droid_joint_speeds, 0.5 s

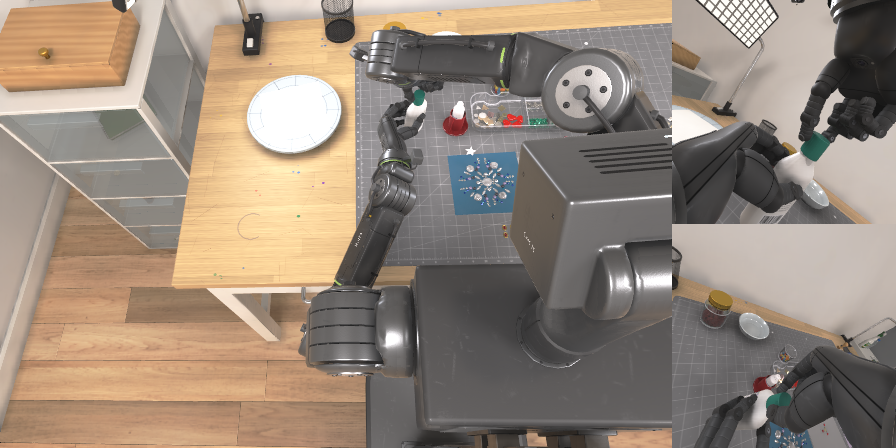R joints 117 -20 -129 60 104 -81 114, 566 90 983, 0 0 -100, 72 -69 0, 7, tips 13 25 104, 13 51 105, 5 37 61, -9 34 55, -18 33 49. L joints 4 13 -23 116 -28 -35 114, 564 94 929, 73 -66 -18, -68 -71 -17, 19, tips 13 -21 104, 19 -53 105, 5 -53 105, -9 -52 102, -23 -48 91. Torso joints 677. Camera -49 174 1706, 42 9 -90, 1 -100 -9

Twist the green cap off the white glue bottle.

[0.00, 0.00, 0.00, 0.00, 0.00, 0.00, 0.00, 1.00, -0.001, 0.003, -0.001, 0.001, -0.002, 0.001, 0.000, 0.000, -0.010, 0.000, 0.000, -0.004, 0.000, 0.000, -0.006, 0.00, 0.00, 0.00, 0.00, 0.00, 0.00, 0.00, 0.95, 0.000, 0.000, 0.000, 0.000, 0.000, 0.000, 0.000, 0.000, 0.000, 0.000, 0.000, 0.000, 0.002, 0.001, 0.000, 0.000]
